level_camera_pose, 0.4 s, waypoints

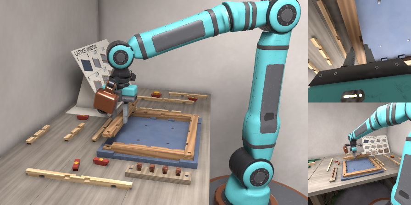R -104 394 968, 0 100 1, 98 0 -19, 28. Camera 1264, 1 32 95, 100 -4 0
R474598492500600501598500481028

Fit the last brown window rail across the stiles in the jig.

R473600491500600500598500482018
